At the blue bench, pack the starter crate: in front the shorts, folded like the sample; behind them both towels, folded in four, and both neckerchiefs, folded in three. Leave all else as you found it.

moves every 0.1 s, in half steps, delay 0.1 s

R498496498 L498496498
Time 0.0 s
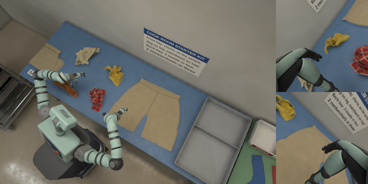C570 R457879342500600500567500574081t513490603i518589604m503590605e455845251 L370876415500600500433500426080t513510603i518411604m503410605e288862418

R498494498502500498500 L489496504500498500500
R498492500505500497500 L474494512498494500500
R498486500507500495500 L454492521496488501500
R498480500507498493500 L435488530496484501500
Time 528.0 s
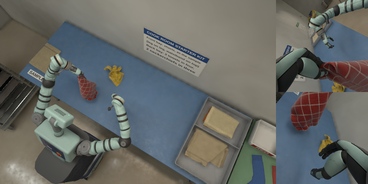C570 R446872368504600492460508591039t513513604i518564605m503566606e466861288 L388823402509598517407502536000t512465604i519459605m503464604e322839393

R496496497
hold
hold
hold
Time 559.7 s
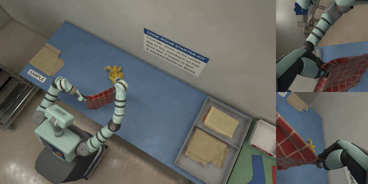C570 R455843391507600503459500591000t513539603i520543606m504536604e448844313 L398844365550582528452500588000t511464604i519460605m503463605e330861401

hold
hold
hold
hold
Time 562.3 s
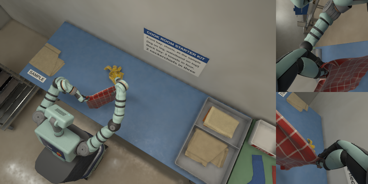C570 R456843391507600503459500591000t513539603i520543606m504536604e448843314 L398848365550582528452500588000t511464604i519460605m503463605e330865402

L494508499
hold
hold
hold
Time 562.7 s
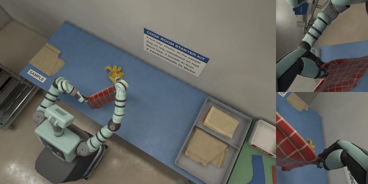C570 R456843391507600503459500591000t513539603i520543606m504536604e448843314 L397850365550582528452500588000t511464604i519460605m503463605e329867403

hold
L496496497 B501500496
B503499485
B506497470
B510496456
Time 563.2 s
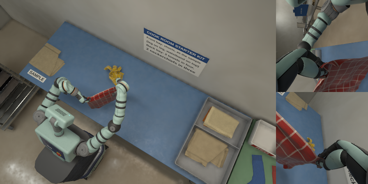C570 R461843386508600503463500593000t513539603i520543606m504536604e451843309 L402850362552582525456500590000t511464604i518460605m503463605e337867403

R507500495 B512495444
B513494436
B514494432
B515494433
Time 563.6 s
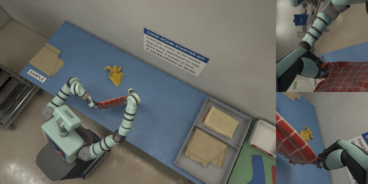C570 R485843362508600502482500598000t513539603i520544606m504535603e460843289 L423850350555582515473500596000t511464604i518460605m503463605e365867403

B514494437
B511495445
B509496456
R492494499500500498500 B506497471
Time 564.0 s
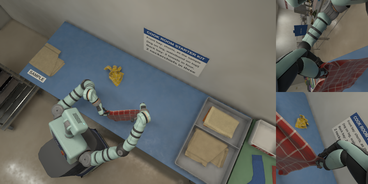C570 R501844339508600500497500600000t513539603i520544606m504535603e464843273 L437850337557582506489500599000t511464604i518461605m503462605e386867399

B503499487
hold
hold
hold
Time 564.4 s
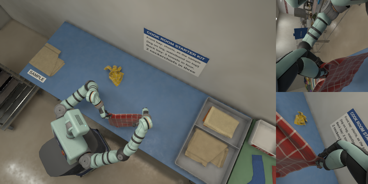C570 R504843333508600500501500600000t513539603i520544606m504535603e465843266 L440850334557582504493500600000t511464604i518461605m503462605e394866397

hold
hold
hold
hold
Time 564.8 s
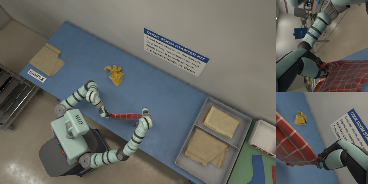C570 R504843333508600500501500600000t513539603i520544606m504535603e465844266 L440850334557582504493500600000t511464604i518461605m503462605e394867397

L496496501
R496498499
hold
hold
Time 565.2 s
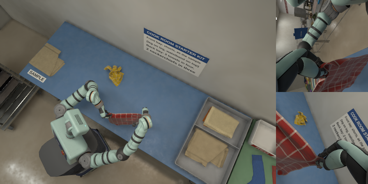C570 R504843333508600500501500600000t513539603i520544606m504535603e465844266 L440850334557582504492500600000t511464604i518461605m503462605e394867397

hold
hold
hold
hold
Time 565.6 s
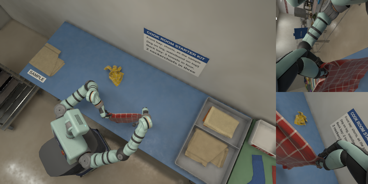C570 R504843333508600500501500600000t513539603i520544606m504535603e465844266 L440850334557582504492500600000t511464604i518461605m503462605e394867397

hold
hold
hold
hold
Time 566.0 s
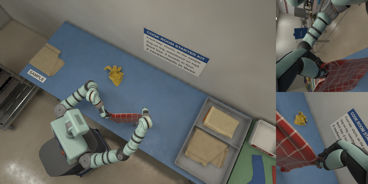C570 R504843333508600500501500600000t513539603i520544606m504535603e465844266 L440850334557582504492500600000t511464604i518461605m503462605e394867397

hold
hold
hold
hold
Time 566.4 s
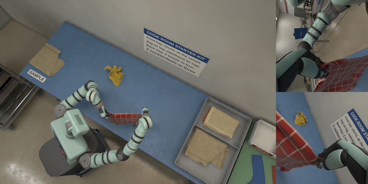C570 R504843333508600500501500600000t513539603i520544606m504535603e465844266 L440850334557582504492500600000t511464604i518461605m503462605e394867397

hold
hold
hold
hold
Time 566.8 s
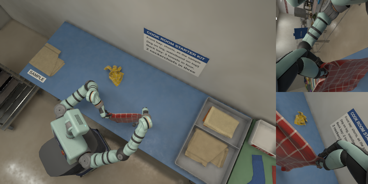C570 R504843333508600500501500600000t513539603i520544606m504535603e465844266 L440850334557582504492500600000t511464604i518461605m503462605e394867397

hold
hold
hold
hold
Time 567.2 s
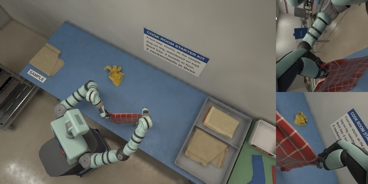C570 R504843333508600500501500600000t513539603i520544606m504535603e465844266 L440850334557582504492500600000t511464604i518461605m503462605e394867397

R496506499 L496506499
R496518501 L496518501
R497528506 L497528506
R498534510 L496532512500498500500
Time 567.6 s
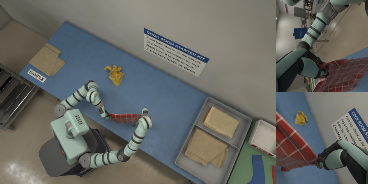C570 R503846334509600500501500600000t513539603i520544606m504535603e466845265 L440853334557582504493500600000t511464604i518461605m503462605e394869397

R497534518502500500500 L495534517502498500500
R498532524504500499500 L496532524504498501500
R498530528 L495530530
R497530530504500499500 L495528532502498500500
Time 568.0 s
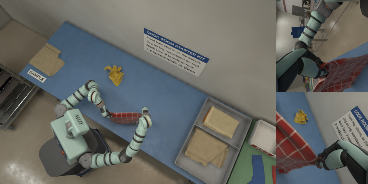C570 R504855339509600502501498600000t513539603i520544606m504535603e469851263 L440862339557582506491499600000t511464604i518461605m503462605e391877402

R497530532 L497528532502498500500
R497528530500500500500 L497528530e490540515
R497530530 L497528530
R499530530 L497528530
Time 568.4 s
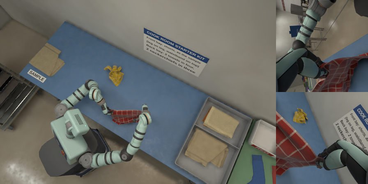C570 R504862346509600503500497600000t513539603i520544606m504535603e470855267 L440869346557582507490498599000t511463604i518461605m503462605e388885406

R497528530 L495526530500502500500
R497528530498500500500 L495526530498502500500
R497526530 L497526530
R499526530 L497528530
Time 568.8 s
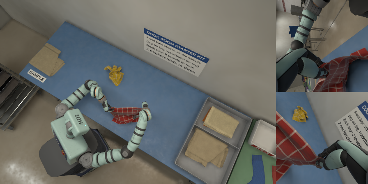C570 R504868352508600502500498600000t513539603i520544606m504535603e471857270 L440875352557582506491499600000t511464604i518461605m503462605e385890409

R497526532 L497528530
R497526530498500498500 L497526532500500500500
R497526530 L497526532e483538503
R497524530498502500500 L497524530498502500500
